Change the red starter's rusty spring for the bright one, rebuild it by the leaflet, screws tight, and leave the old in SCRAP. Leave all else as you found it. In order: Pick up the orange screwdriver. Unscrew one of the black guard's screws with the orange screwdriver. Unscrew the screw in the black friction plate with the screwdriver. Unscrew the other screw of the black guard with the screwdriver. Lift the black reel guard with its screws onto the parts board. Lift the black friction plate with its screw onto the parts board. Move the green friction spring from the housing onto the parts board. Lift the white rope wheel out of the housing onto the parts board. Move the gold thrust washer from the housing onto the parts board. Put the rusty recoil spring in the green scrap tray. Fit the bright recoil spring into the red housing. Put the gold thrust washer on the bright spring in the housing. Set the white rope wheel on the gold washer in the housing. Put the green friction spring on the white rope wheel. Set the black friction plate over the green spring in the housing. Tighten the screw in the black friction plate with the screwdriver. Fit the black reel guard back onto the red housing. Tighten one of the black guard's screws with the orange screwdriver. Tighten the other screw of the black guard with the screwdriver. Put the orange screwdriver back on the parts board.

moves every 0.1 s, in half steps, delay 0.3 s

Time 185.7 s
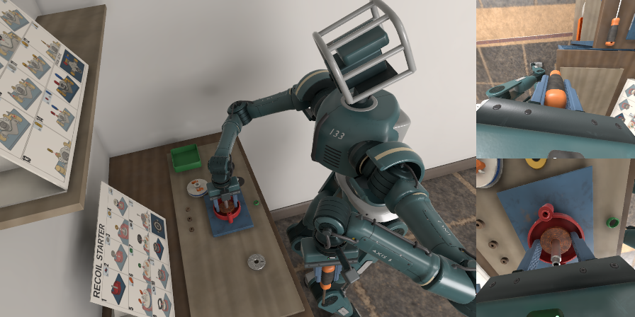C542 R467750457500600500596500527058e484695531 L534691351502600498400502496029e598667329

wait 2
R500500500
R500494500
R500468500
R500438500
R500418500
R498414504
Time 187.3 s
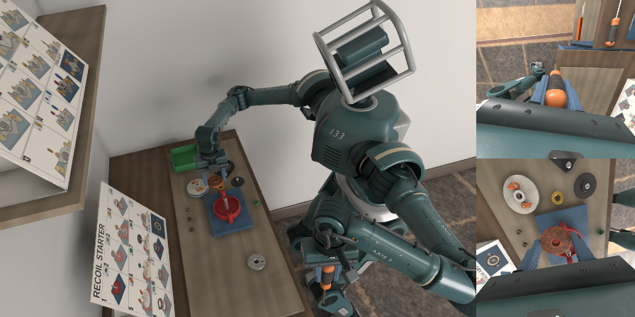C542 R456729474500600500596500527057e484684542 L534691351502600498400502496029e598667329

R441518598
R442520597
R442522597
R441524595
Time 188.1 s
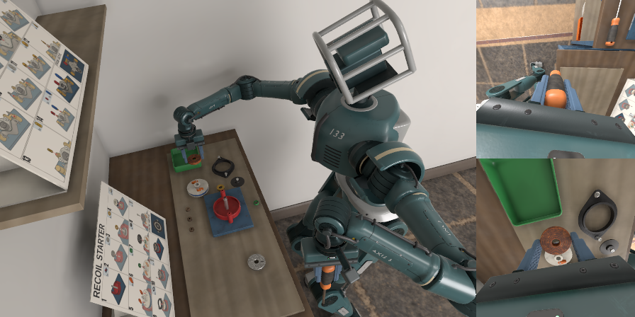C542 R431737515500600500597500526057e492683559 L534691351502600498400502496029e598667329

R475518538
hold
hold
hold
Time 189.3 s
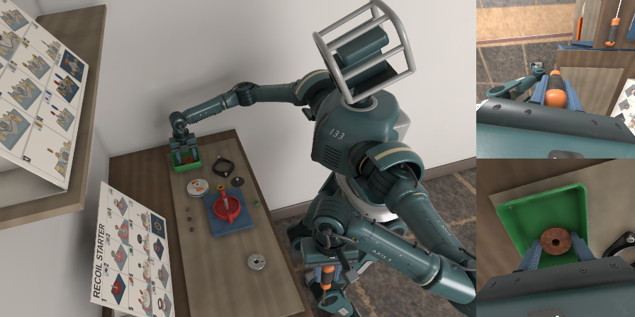C542 R420755530500600500596500527057e491688555 L534691351502600498400502496029e598667329

R502500499500500500510
R500500500500500500506
R500500500
hold
R500496500500500500503
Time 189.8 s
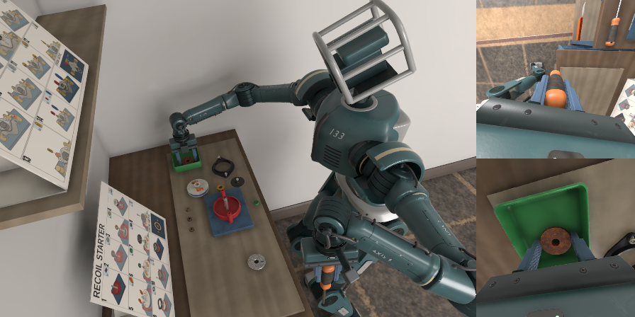C542 R420755530500600500596500527061e491688555 L534691351502600498400502496029e598667329

R500484500
R500470500
R500458500
R502450496
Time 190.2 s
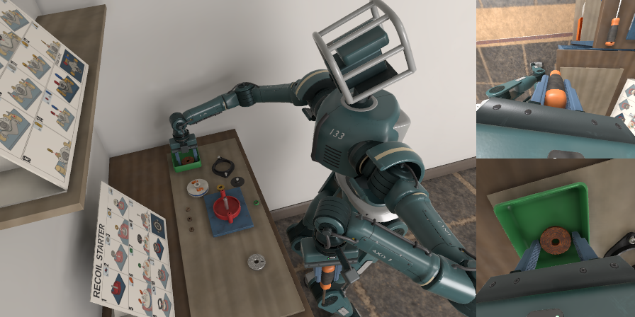C542 R420755530500600500596500527066e491688555 L534691351502600498400502496029e598667329

R513448479
R522450458
R536458435
R544468419
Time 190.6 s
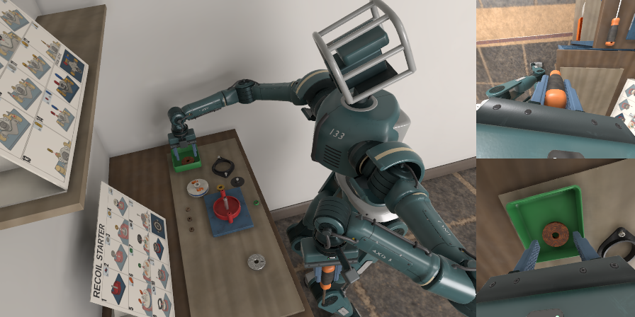C542 R420747530500600500596500527066e491685557 L534691351502600498400502496029e598667329

R550476410
R551482408
R554486405
R553490406
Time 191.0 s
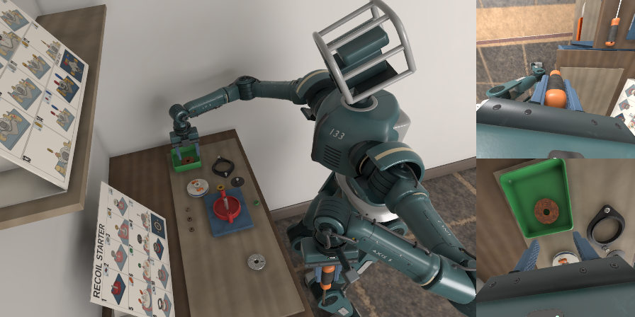C542 R427738517499600500596501527066e491683558 L534691351502600498400502496029e598667329

R551492405
R553494404
R554496405
R553496406
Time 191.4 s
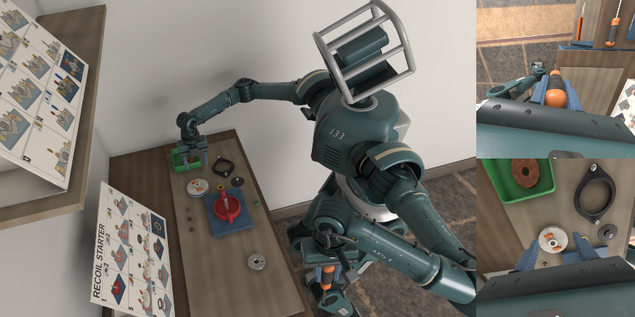C542 R439734498499600500596501527066e489684554 L534691351502600498400502496029e598667329

R551496405
R551498405
R553500406499500498500
R553502406
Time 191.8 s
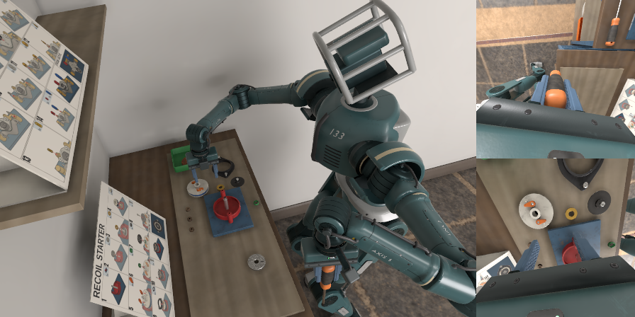C542 R450733478499600500596500527066e485685544 L534691351502600498400502496029e597667329

R553504406
R553504404
R553504404
R551506408
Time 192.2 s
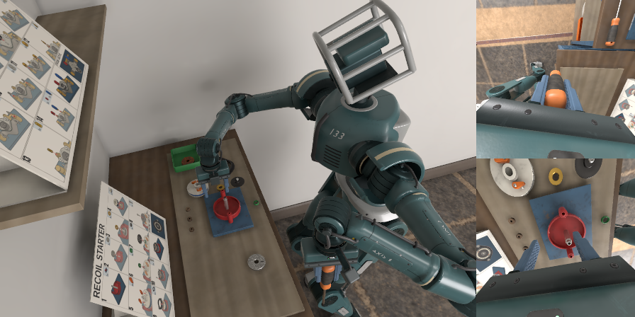C542 R461733458500600500596500527066e481687530 L534691351502600498400502496029e597667329

R553508406
R553510406
R553512406
R553516406
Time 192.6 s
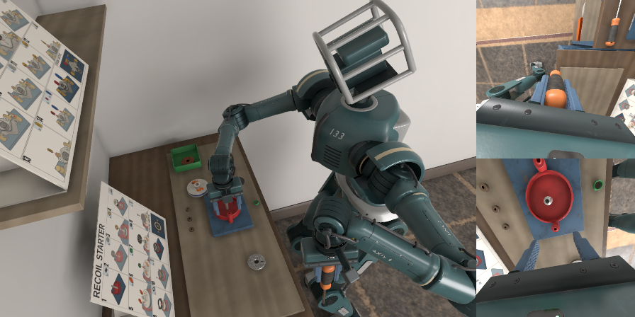C542 R471734440500600500596500527066e481688512 L534691351502600498400502496029e597667329

R553520406
R549526411
R542534426
R532540444
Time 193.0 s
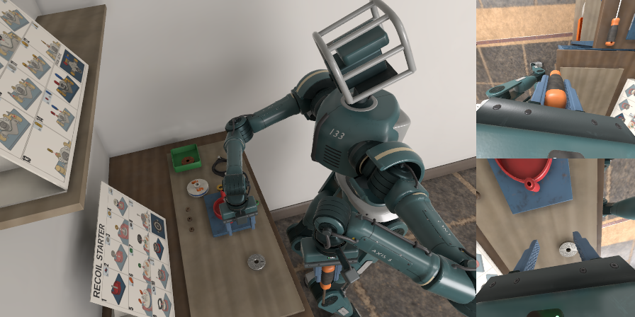C542 R484737418500600500596500527066e484689493 L534691351502600498400502496029e597666329

R516528470
hold
R500500500
hold
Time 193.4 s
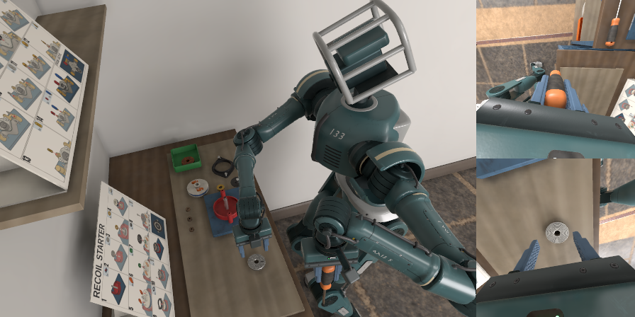C542 R492743402500600500596500527066e492691478 L534691351502600498400502496029e597667329

R500504500
R498526504
R497548507
R497554507
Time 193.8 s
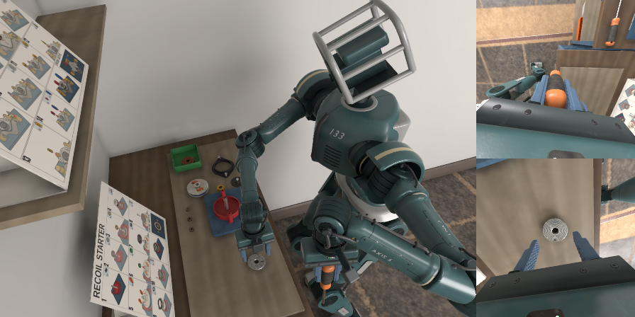C542 R493745401500600500596500527066e493691477 L534691351502600498400502496029e598667329

R498546504
R500526500
R500510500
hold
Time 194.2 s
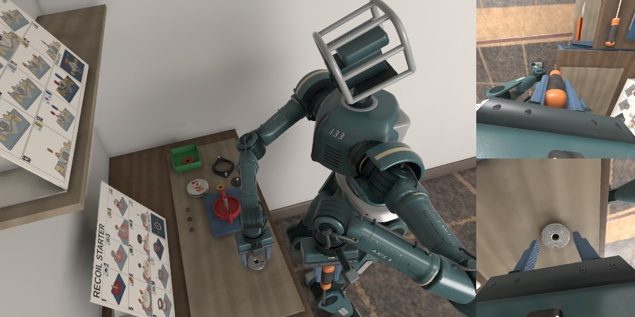C542 R493752402500600500596500527066e494694477 L534691351502600498400502496029e598667329

R500500500500500500484
hold
hold
hold
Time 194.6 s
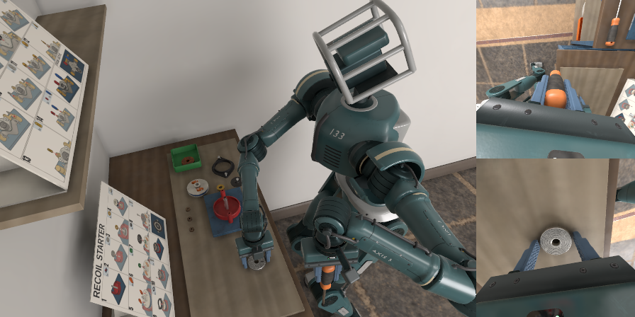C542 R493756402500600500596500527066e494696478 L534691351502600498400502496029e598667329

hold
R500498500500500500492
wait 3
R500492500
R498482504
R490464524
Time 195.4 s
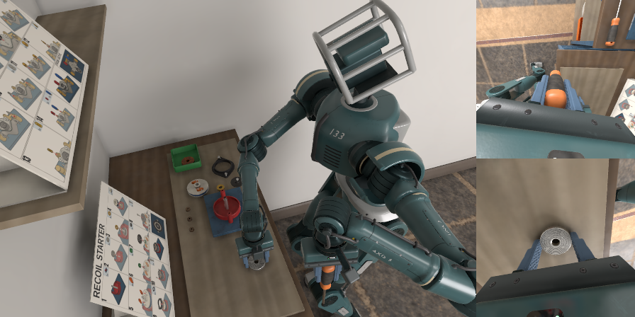C542 R493756402500600500596500527057e494696477 L534691351502600498400502496029e598667329

R479448548
R466444571
R457450587e461490585
R456458595
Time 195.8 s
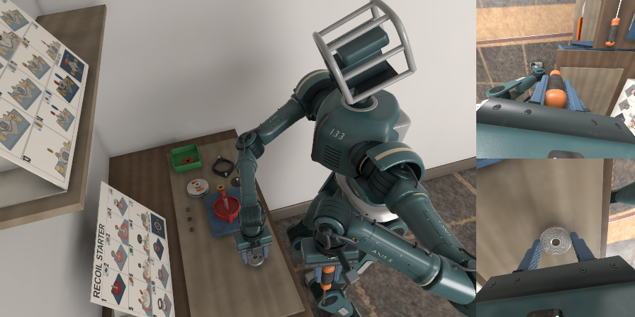C542 R491751405500600500596501527057e492694480 L534691351502600498400502496029e598667329

R455462598
R455464601
R455466601
R453470602
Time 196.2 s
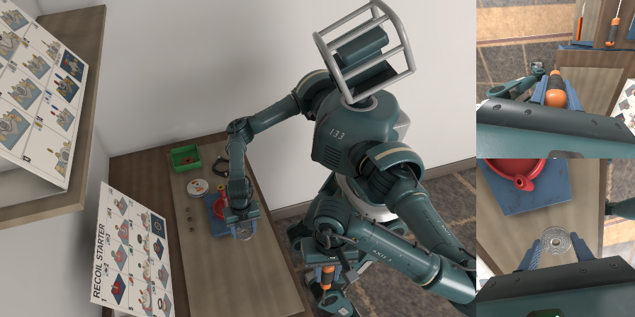C542 R483741423500600499596500527057e484692497 L534691351502600498400502496029e598667329

R454474599
R457482590
R466490571
R480496542
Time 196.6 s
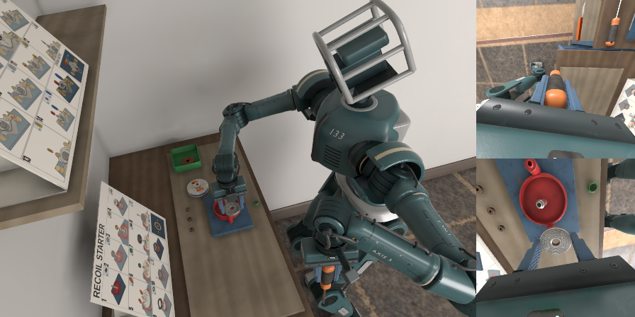C542 R473734445500600500596500527057e480688517 L534691351502600498400502496029e598667329

R494498516
hold
hold
R499516498
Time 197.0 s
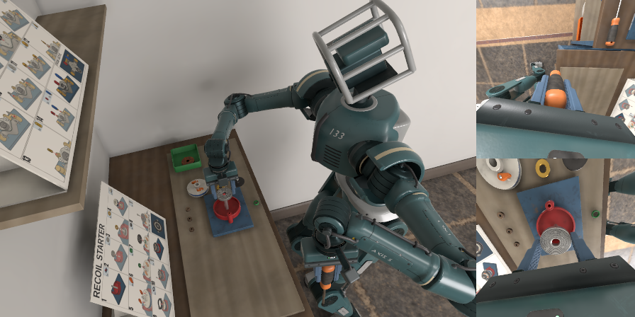C542 R467732457500600500596500527057e481686531 L534691351502600498400502496029e598667329

R499530498
R502530499
R500522500
R500530500
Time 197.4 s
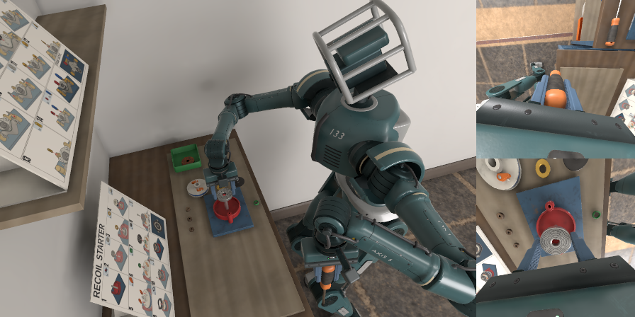C542 R467734457500600500596500527057e481686531 L534691351502600498400502496029e598667329

R500542500
R499550498
R499548498
R499538498
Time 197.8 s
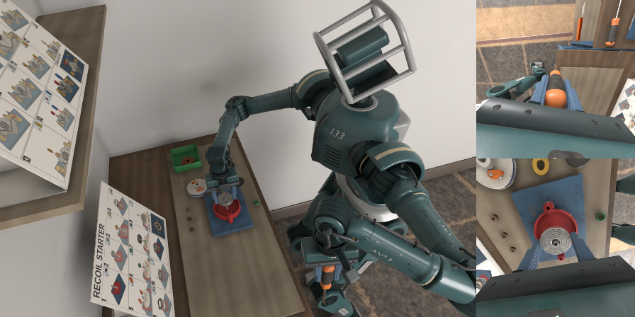C542 R467740457500600500596500527057e482689531 L534691351502600498400502496029e598666329

R499526498
R499512498
hold
hold
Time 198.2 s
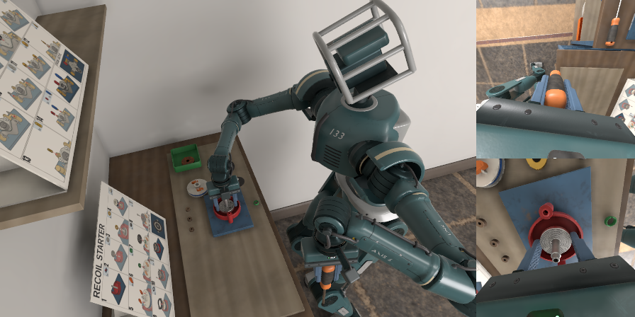C542 R467750457500600500596500527057e483694531 L534691351502600498400502496029e597667329

R499500498500500500510
R499500498500500500506
hold
hold
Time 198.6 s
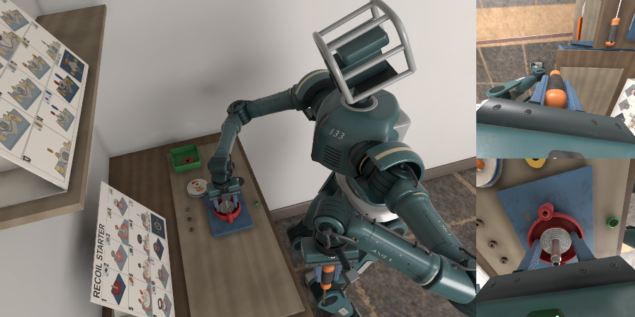C542 R467751457500600500596500527057e484694531 L534691351502600498400502496029e598667329

R501494502
R501470502
R500440500
R500418500
R501420504500500500479
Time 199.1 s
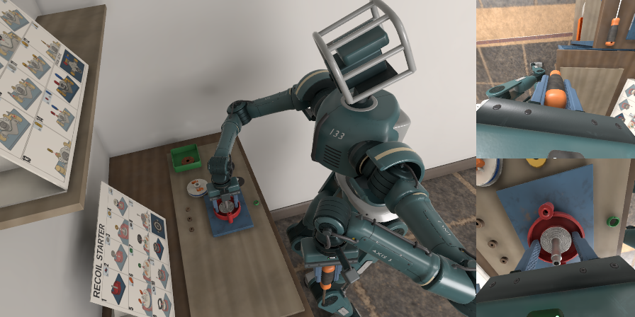C542 R467750457500600500596500527063e483694531 L534691351502600498400502496029e598667329

R494446523
R486478548
R482506573
R478526589
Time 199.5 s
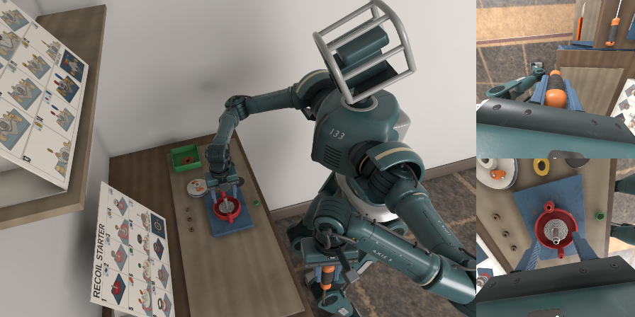C542 R467738457500600500596500527063e482688531 L534691351502600498400502496029e598667329

R477540595
R477544591
R481542576
R485538561
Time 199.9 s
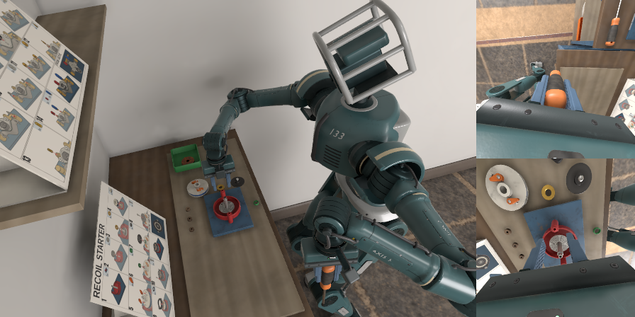C542 R463735471500600500596500527042e485686544 L534691351502600498400502496029e598667329

R492524534
hold
hold
hold
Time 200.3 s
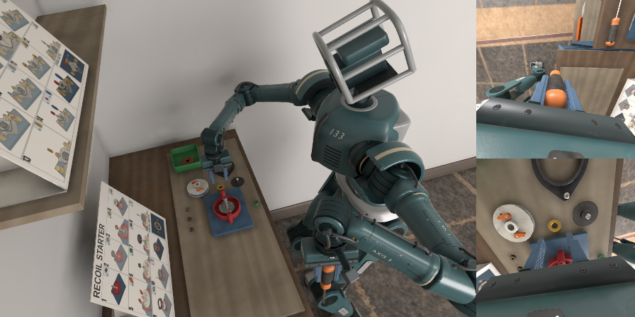C542 R460743486501600500596500527042e491688556 L534691351502600498400502496029e598667329

hold
hold
R500524500
R500550500
R500556500
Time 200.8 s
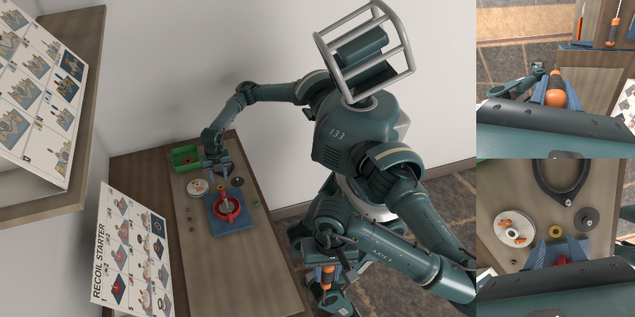C542 R459745489500600500596500527042e492688557 L534691351502600498400502496029e598667329

R500546500
R500526500
R500510500
hold
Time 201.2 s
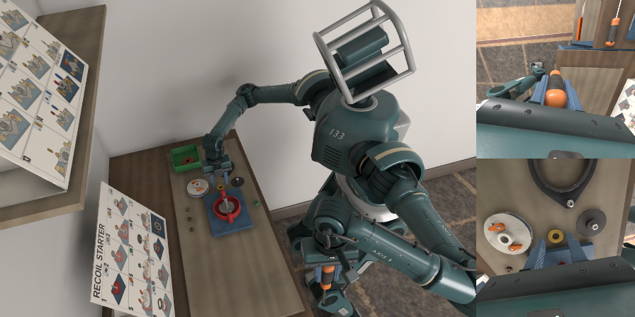C542 R459751489501600500596499527042e493691556 L534691351502600498400502496029e598667329

R500500500501500502484
hold
hold
hold
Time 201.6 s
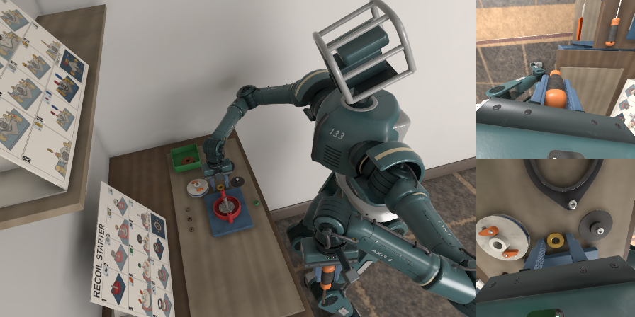C542 R459756489501600500596500527042e493693556 L534691351502600498400502496029e598667329

hold
R500498500500500500494
hold
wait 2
R500482500
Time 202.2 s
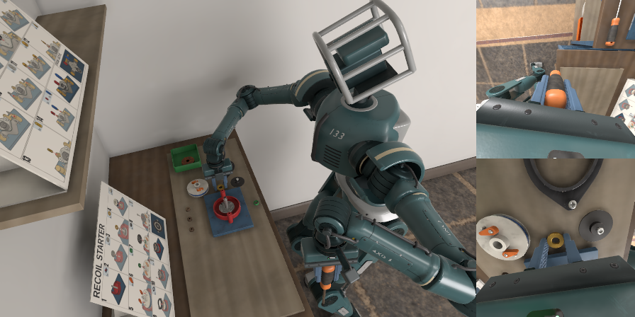C542 R459756489500600500596500527031e493693556 L534691351502600498400502496029e598667329

R501460497
R504436481
R509426460
R517430436499500498500
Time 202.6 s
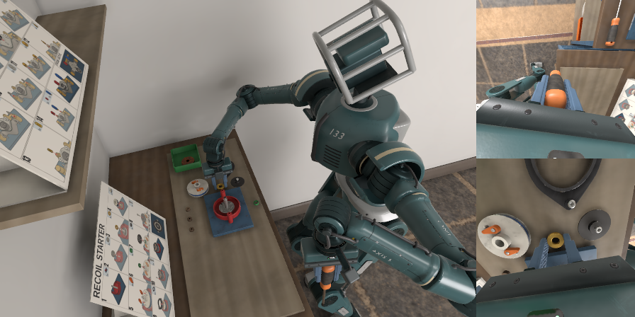C542 R459755489500600500596500527031e493692556 L534691351502600498400502496029e598667329

R522438418
R525450406
R524460404
R522478415
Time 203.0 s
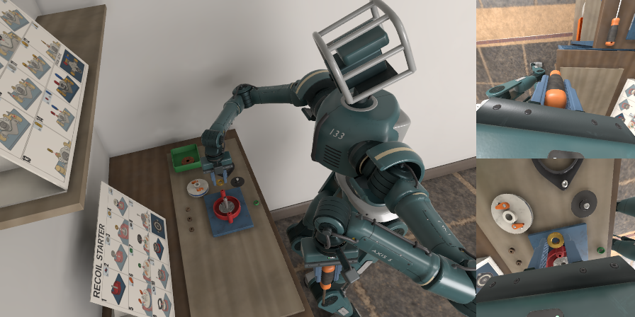C542 R461739479500600500596500527031e489688551 L534691351502600498400502496029e598667329

R517492433
R509500463
R503500486
hold
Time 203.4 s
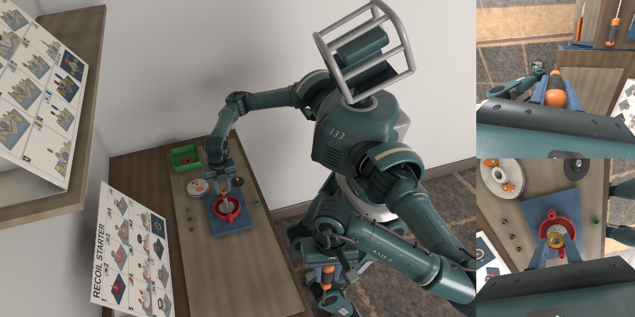C542 R466732460500600500596500527031e482686535 L534691351502600498400502496029e597667329

hold
R499516503
R499528503
R499530503
R500526500
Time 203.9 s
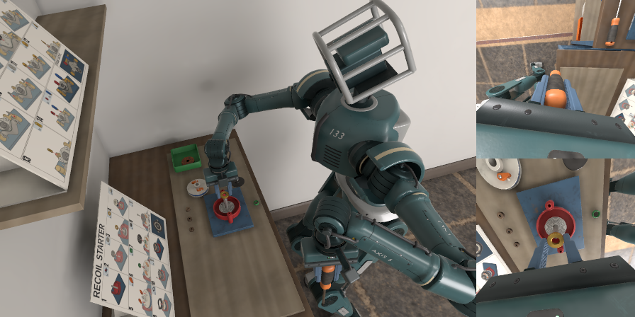C542 R467732457500600500596500527031e481687531 L534691351502600498400502496029e598667329

R500536500
R500552500
R500550500
R500538500
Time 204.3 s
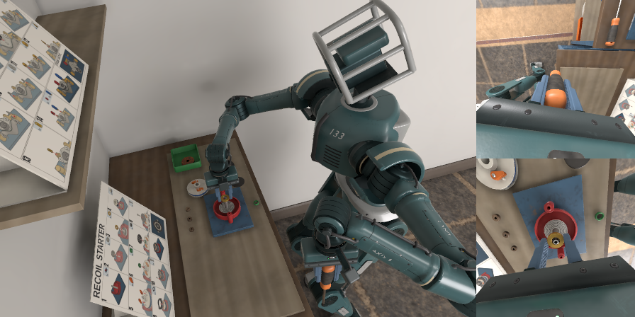C542 R467738457500600500596500527031e482689531 L534691351502600498400502496029e598667329

R500522500
hold
hold
R500502500500500500511
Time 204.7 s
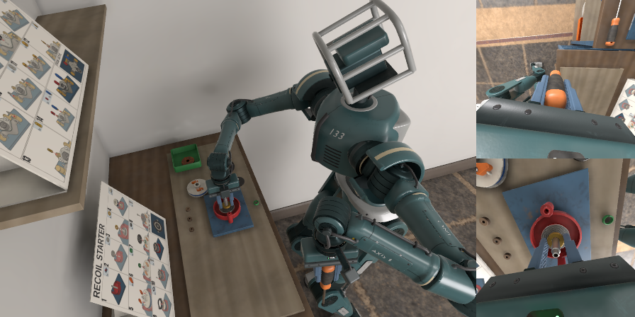C542 R467747457500600500596500527031e483693531 L534691351502600498400502496029e598667329

hold
hold
hold
R500484500500500500540
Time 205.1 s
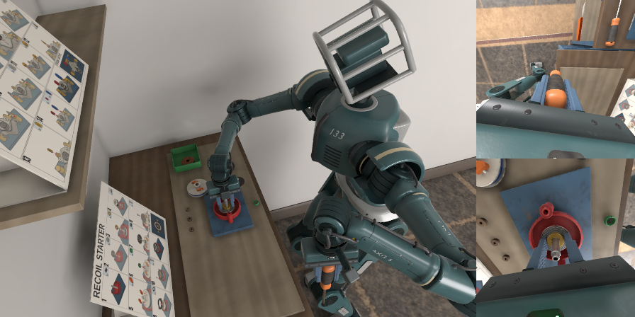C542 R467748457500600500596500527039e483694531 L534691351502600498400502496029e598667329

R500460500500500500540
R500436500500500500540
R500426500500500500540
R491434508500500500533
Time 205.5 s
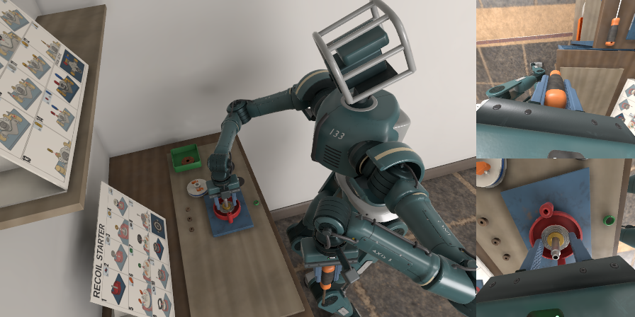C542 R467746457500600500596500527055e483693531 L534691351502600498400502496029e598667329

R475460527
R455484547
R439506563
R432520570
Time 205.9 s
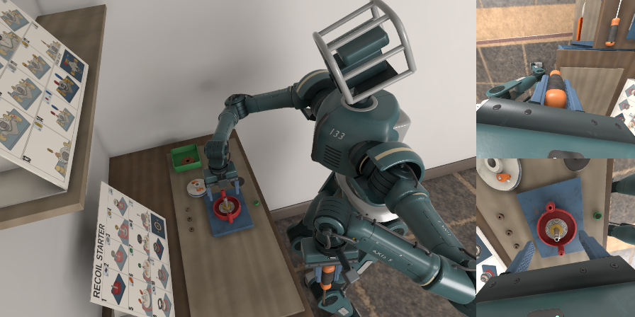C542 R466733458500600500596500527091e482687532 L534691351502600498400502496029e598667329

R430528574
R430532574
R430534571
R437536564
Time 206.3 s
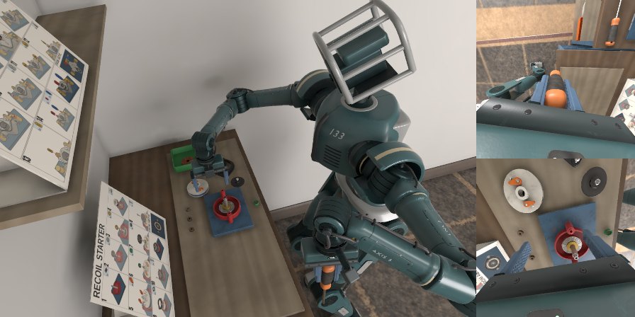C542 R455734470500600500596500527102e483686539 L534691351502600498400502496029e598667329

R448536555
R465526538
R485512517
hold
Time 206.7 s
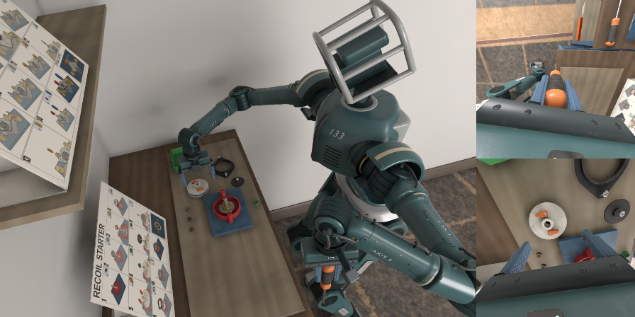C542 R440741484501600500596500527102e485686545 L534691351502600498400502496029e598667329

hold
R499500498
hold
R499514498
R501538497
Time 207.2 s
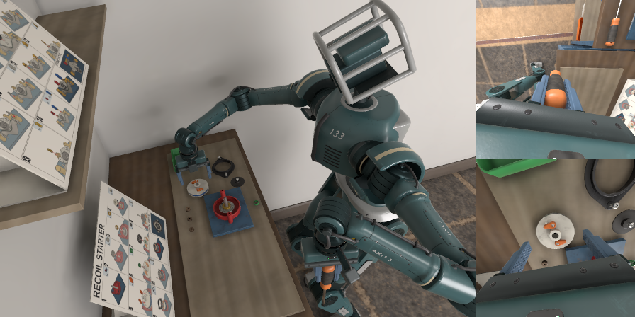C542 R436744489500600500596500527102e486687546 L534691351502600498400502496029e598667329

R502554499
R500550500
R500536500
R499516498
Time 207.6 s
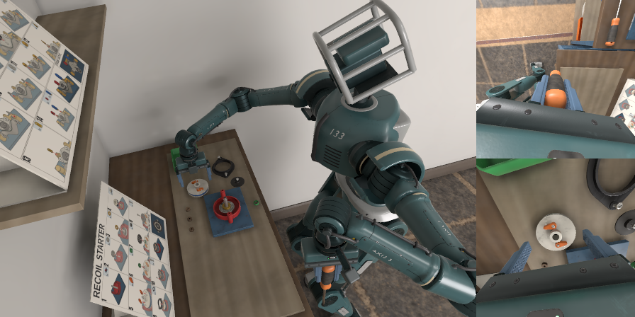C542 R435748489500600500596500527102e486689545 L534691351502600498400502496029e598667329

hold
R500500500
R500500500500500500479
hold
